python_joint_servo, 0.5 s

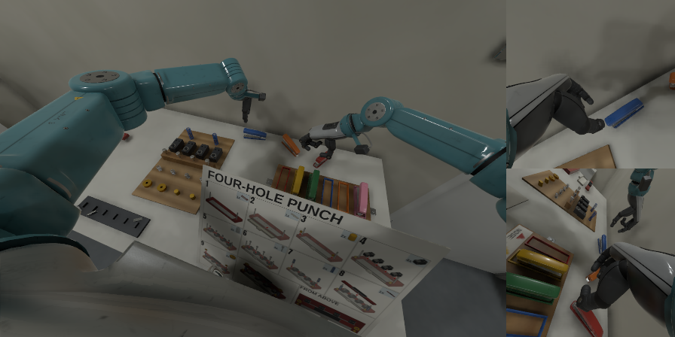R joints 89 22 -91 68 105 -50 -37, 588 -45 99, 0 0 -100, 27 96 0, 21, tips 16 20 107, 17 68 106, 7 43 73. L joints 92 32 -92 68 56 -59 58, 690 236 117, 0 -1 -100, -98 -18 0, 23, tips 15 -20 124, 15 -73 125, 6 -44 74. Torso joints 268. Base. Camera 154 24 533, 56 20 -80, 33 -94 0
right.servo_j([1.561, 0.390, -1.596, 1.190, 1.826, -0.878, -0.646])
right.gripper.move(0.021)
right.move_thumb(0.016, 0.020, 0.107)
right.move_index(0.017, 0.068, 0.106)
right.move_middle(0.007, 0.043, 0.073)
left.servo_j([1.605, 0.554, -1.603, 1.187, 0.977, -1.032, 1.004])
left.gripper.move(0.023)
left.move_thumb(0.015, -0.020, 0.124)
left.move_index(0.015, -0.073, 0.125)
left.move_middle(0.006, -0.044, 0.074)
torso.move(0.268)
base.move(0.000, 0.000, 0.000)

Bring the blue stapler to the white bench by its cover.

right.gripper.move(0.022)
right.move_thumb(0.017, 0.021, 0.106)
right.move_index(0.017, 0.072, 0.107)
right.move_middle(0.007, 0.043, 0.075)
left.servo_j([1.516, 0.506, -1.654, 1.108, 0.903, -0.930, 1.072])
left.move_thumb(0.015, -0.021, 0.124)
left.move_index(0.015, -0.074, 0.125)
left.move_middle(0.006, -0.043, 0.074)
